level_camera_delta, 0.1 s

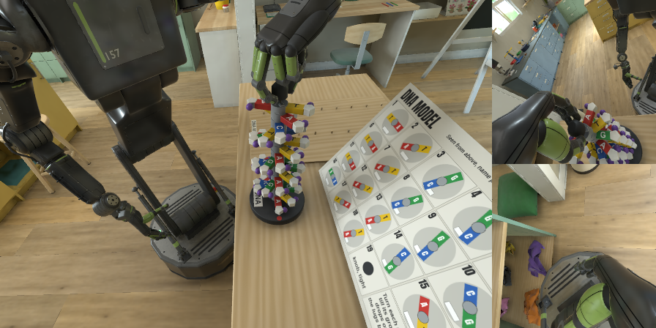R -376 762 459, 70 48 54, -4 77 -64, 96, tips 15 -12 123, 21 106 124, 4 106 125, -13 107 122, -28 104 102. L 43 185 349, 1 100 0, 88 -1 47, 24, tips 16 -29 123, 24 -68 125, 5 -67 125, -10 -43 56, -22 -42 51. Base. Camera 1307, -6 71 70, 100 8 0

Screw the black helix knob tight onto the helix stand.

R500500501500500500500 L500498502499448501498t500498500m500500500r500501500l501501500 B500500500
